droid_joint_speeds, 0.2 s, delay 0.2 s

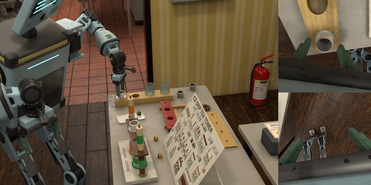R joints 116 58 -85 118 -82 98 -114, 420 -270 317, 0 0 -100, -10 -100 0, 110. L joints 103 124 -124 135 -118 60 -143, 132 491 85, -1 0 -100, 34 -94 0, 64. Torso joints 459. Base. Camera 1336 -854 1055, -55 69 -48, 80 60 -6

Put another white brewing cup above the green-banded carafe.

[0.00, 0.00, 0.00, 0.00, 0.00, 0.00, 0.00, 0.00, 0.00, -0.02, -0.02, -0.01, -0.01, -0.02, 0.01, 0.42, 0.001, 0.000, 0.000, 0.00]
